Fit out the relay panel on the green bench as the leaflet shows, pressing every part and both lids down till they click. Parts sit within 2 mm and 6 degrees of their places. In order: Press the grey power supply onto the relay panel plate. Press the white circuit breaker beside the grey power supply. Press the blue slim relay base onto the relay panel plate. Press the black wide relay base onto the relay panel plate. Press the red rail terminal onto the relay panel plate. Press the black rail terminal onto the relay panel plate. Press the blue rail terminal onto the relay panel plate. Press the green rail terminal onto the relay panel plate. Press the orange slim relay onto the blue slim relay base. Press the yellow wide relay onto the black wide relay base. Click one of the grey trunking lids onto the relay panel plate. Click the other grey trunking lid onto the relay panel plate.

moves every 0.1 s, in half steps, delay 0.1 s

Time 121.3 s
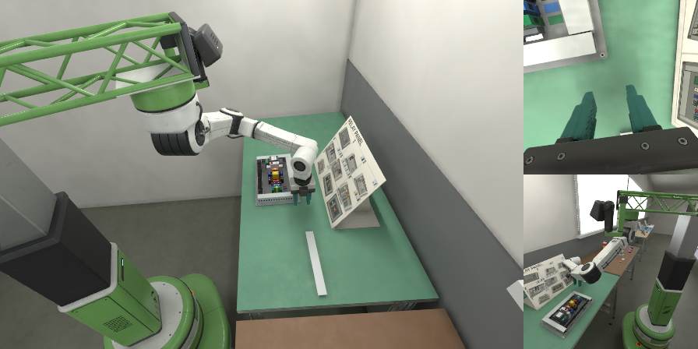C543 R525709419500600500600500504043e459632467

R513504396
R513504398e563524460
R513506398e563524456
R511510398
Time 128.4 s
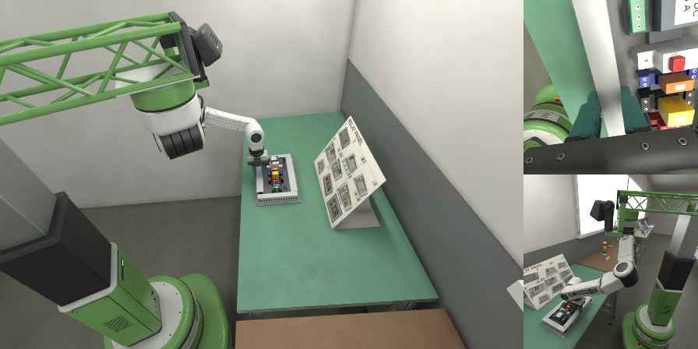C543 R478712476500600496600500503030e406615471

R500508502508500500500
hold
hold
hold
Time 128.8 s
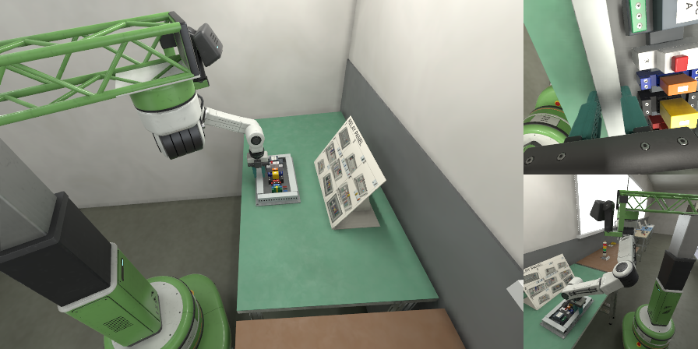C543 R478714475500600499600500503030e406615471

R500506500
R500514500
R500518500
R500524498
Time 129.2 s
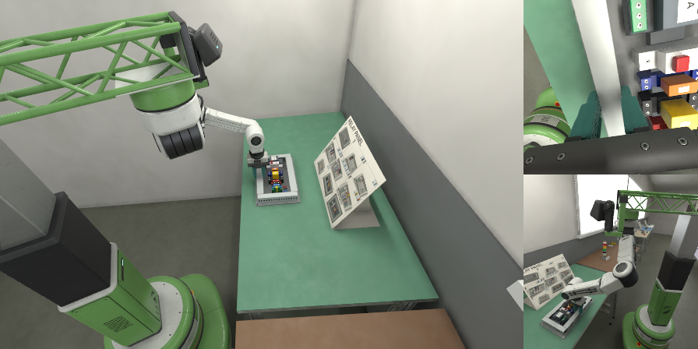C543 R478714475500600500600500503030e407615471

hold
hold
R500510500
R500498500
R500496500
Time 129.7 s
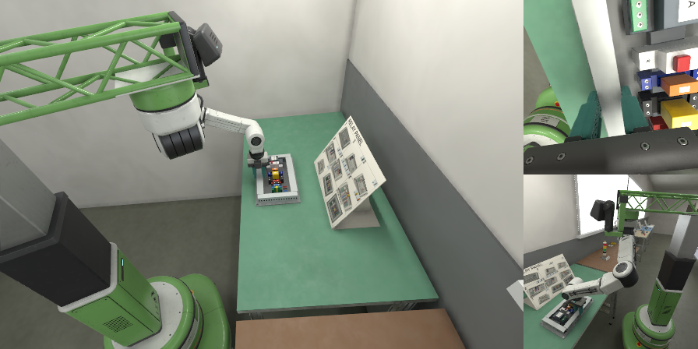C543 R478714475500600500600500503030e406615471

hold
hold
R500496500500500500510
R500496500500500500509
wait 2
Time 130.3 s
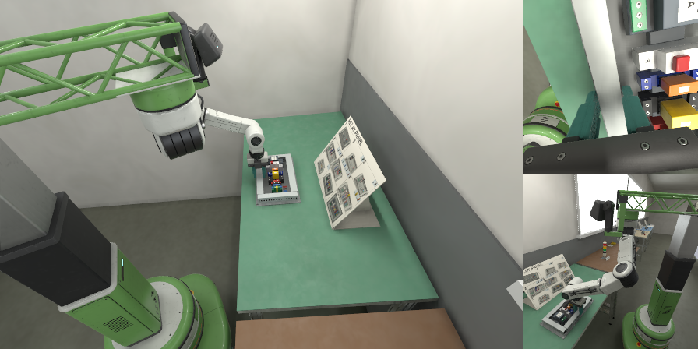C543 R478714475500600500600500503038e406615471

hold
hold
R500488500
R500468500
R502442504
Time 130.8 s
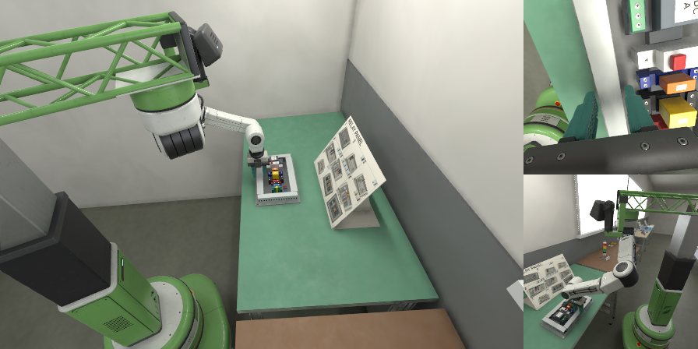C543 R479711476500600500600500503039e406613471

R506422508e492450510
R511412522500500500540e498442512
R519414537500500500540e506448512
R526422551500500500540e514456512
